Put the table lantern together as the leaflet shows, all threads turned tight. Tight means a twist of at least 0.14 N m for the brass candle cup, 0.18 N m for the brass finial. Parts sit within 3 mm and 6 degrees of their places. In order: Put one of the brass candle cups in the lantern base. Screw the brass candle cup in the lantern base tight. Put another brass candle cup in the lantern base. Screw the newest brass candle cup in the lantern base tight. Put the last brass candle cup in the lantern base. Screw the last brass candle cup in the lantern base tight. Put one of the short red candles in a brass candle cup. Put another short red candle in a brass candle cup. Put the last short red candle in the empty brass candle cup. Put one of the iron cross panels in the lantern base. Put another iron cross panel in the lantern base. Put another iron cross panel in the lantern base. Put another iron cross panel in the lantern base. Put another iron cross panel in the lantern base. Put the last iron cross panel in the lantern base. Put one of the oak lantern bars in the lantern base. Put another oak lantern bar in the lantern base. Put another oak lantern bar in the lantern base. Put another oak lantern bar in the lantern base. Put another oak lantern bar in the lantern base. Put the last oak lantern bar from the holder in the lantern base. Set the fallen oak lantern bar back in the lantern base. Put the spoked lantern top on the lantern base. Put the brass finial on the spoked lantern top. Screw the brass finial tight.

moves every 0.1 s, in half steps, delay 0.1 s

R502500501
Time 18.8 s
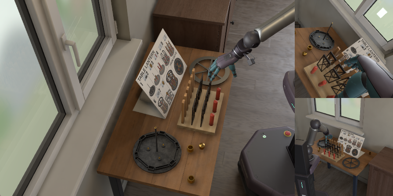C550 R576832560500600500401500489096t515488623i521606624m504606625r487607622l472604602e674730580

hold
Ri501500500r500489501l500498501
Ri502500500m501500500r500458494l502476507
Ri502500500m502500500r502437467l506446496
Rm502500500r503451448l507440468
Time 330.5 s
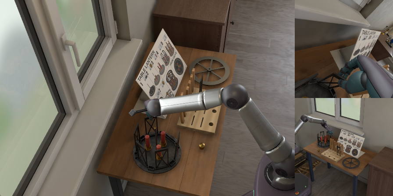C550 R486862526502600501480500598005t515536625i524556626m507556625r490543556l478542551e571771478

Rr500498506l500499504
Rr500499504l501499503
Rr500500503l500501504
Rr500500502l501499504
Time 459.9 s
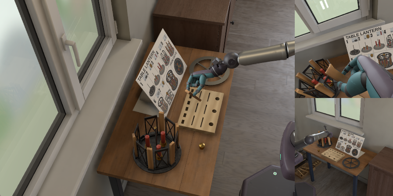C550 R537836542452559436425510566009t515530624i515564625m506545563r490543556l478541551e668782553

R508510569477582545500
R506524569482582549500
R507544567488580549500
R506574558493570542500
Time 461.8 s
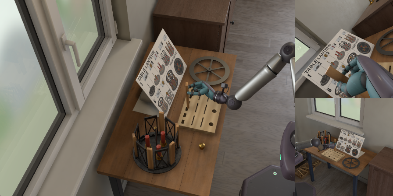C550 R536861565401513495495504600009t515530624i515564625m506545563r490543556l478541551e650797561

R503500499499502504500
R503504499500504506500
R503508497499506508500
R504512495501508509500
R504512495500508511500
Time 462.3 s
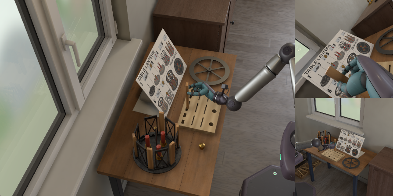C550 R536862565401510496497504600009t515530624i515564625m506545563r490543556l478541551e649800562

R503510497499508508500
R503506499
hold
hold
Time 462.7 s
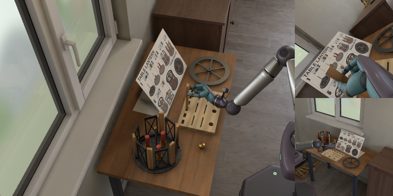C550 R537864565400506501501505600009t515530624i515564625m506545563r490543556l478541551e647805563

hold
R501500498
R501502498
R501506498
R501508498
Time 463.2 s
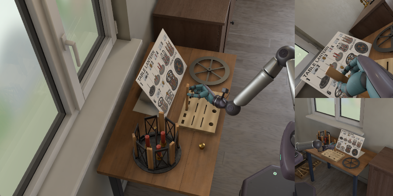C550 R537864565400505501501505600009t515530624i515564625m506545563r490543556l478541551e647805563

R501510498
R501510498
R501510498
R501508498
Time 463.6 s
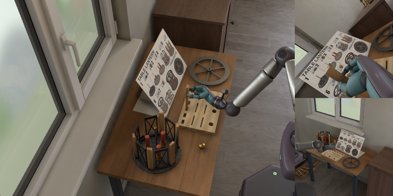C550 R536866565400505501501505600009t515530624i515564625m506545563r490543556l478541551e646806563

hold
R503502499
hold
hold
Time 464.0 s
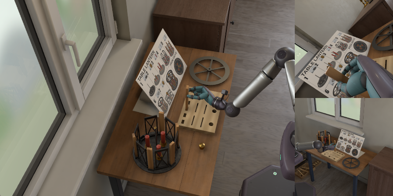C550 R536867565400505501501505600009t515530624i515564625m506545563r490543556l478541551e646808564

hold
R501502498
R501506498
R501508498
R503508499
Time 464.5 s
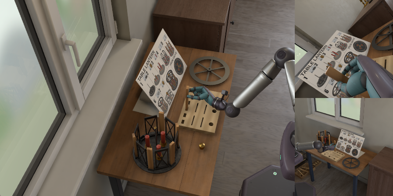C550 R537868565400505501501505600009t515530624i515564625m506545563r490543556l478541551e646808564

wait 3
Rt501517495i503483495
Rt500506499i501494499
Rt500499500i500501500
Rt500497500i500503500
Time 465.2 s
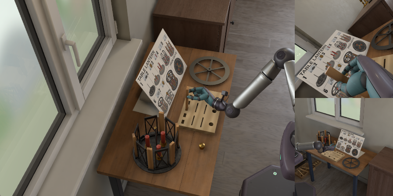C550 R537869565400505501501505600010t515530624i515564626m506545563r490543556l478541551e646809564

Rt500495500i500505500
Rt500490500i500510500m500499505r500500503l500500503
Rt500492500i500507500m500499506r500499504l500499503
Rt500496500m500500506r500498507l501498506
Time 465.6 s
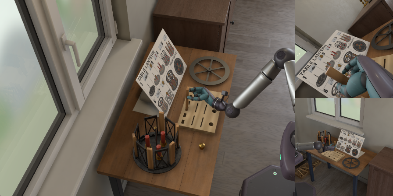C550 R537869565400505501501505600019t515524625i515571626m506545564r490543557l478541552e646809564

Rt500499500m500500506r500499504
Rm500499505r500501503l500500503
Rr500500502l500500502
Rm500500502l500500502
